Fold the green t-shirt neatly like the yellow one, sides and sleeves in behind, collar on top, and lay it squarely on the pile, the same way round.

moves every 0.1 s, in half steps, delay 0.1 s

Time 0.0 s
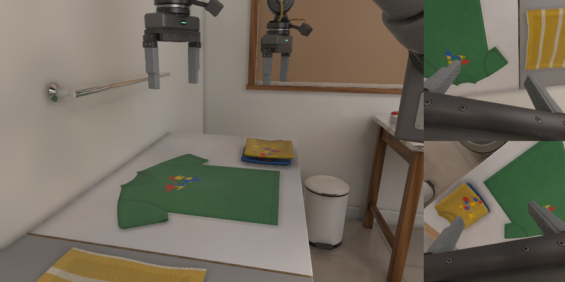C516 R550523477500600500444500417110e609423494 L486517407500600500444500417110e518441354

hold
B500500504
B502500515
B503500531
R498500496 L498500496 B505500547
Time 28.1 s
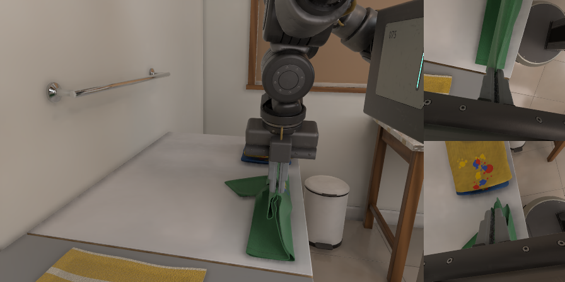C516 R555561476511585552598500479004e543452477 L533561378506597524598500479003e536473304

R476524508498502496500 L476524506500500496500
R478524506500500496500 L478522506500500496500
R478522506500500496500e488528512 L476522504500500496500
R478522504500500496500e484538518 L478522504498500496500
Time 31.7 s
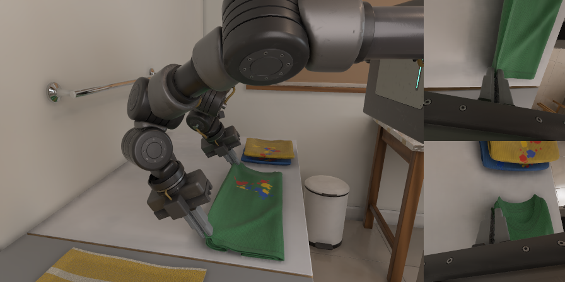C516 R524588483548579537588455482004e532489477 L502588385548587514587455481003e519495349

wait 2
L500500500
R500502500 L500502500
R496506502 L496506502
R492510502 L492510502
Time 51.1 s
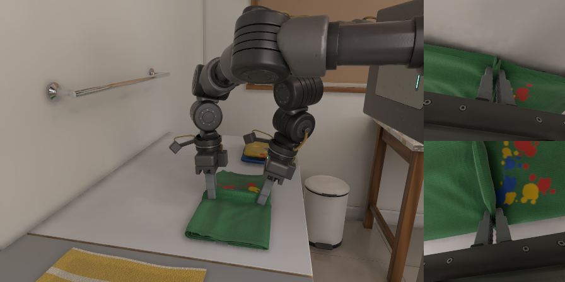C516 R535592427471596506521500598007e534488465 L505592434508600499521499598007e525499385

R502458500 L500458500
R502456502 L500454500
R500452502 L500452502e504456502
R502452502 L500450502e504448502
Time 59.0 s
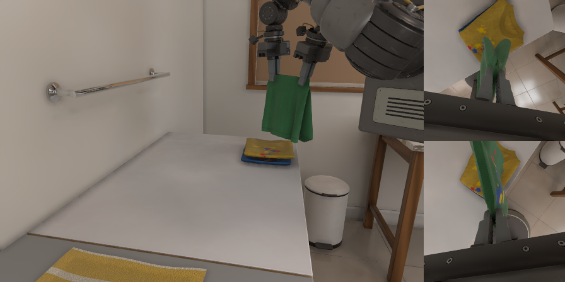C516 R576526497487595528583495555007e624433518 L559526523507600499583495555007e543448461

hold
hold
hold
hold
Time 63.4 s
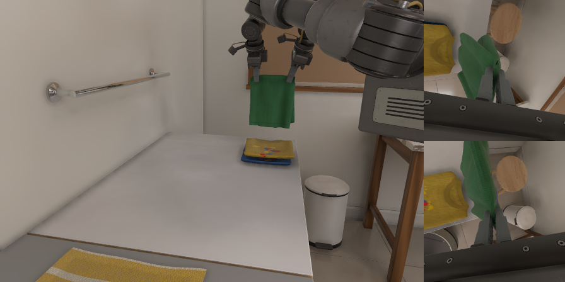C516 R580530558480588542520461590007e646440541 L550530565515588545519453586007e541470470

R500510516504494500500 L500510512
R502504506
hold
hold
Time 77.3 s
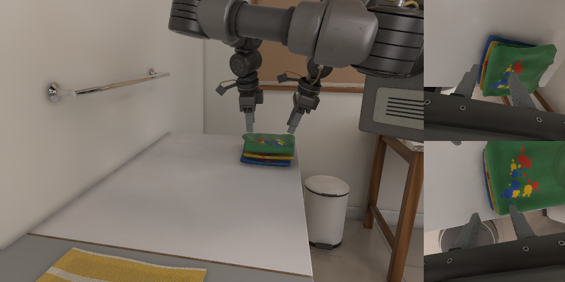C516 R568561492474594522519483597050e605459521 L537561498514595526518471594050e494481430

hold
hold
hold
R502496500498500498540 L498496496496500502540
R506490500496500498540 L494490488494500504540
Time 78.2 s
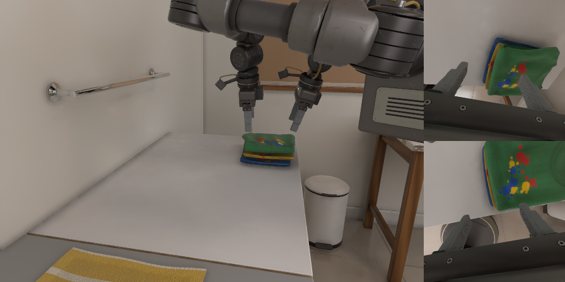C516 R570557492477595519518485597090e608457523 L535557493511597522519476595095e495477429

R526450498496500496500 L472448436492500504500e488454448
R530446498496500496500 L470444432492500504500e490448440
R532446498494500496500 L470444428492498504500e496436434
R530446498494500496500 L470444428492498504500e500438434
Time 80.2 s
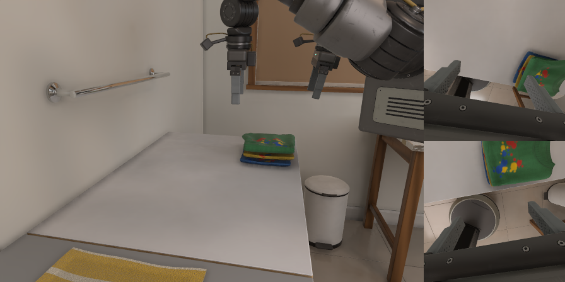C516 R583533491484598510517493598110e628439529 L522532461502600508517492598110e496449401

hold
hold
hold
hold
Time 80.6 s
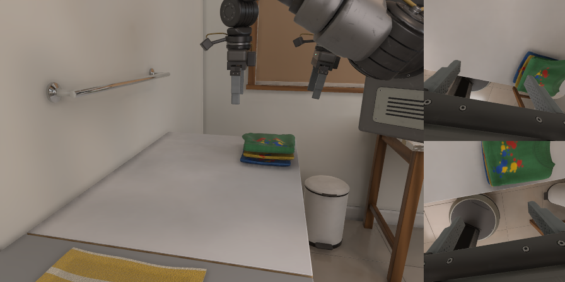C516 R583533491484598510517493598110e628439529 L522532461502600508517492598110e496449401

done
